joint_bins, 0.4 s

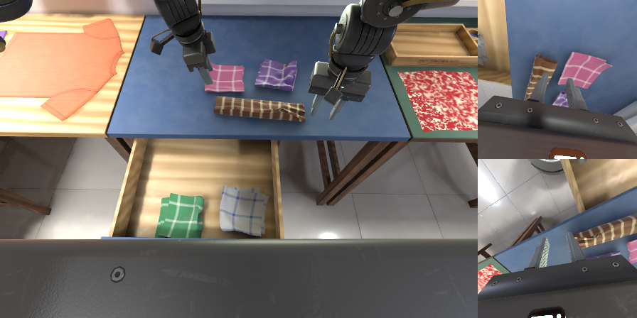R joints 110 28 -116 113 -68 10 8, 484 -207 908, 0 0 -100, 25 97 0, 35. L joints 102 12 -114 76 -58 16 -108, 629 84 895, 11 -20 -97, 99 7 9, 35. Torso joints 682. Base. Head 0 62. Camera 114 1 1359, 47 0 -88, 0 -100 0

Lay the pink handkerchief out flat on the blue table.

128 128 128 129 128 128 129 81 114 100 112 71 133 154 101 82 128 128 128 128 128 128
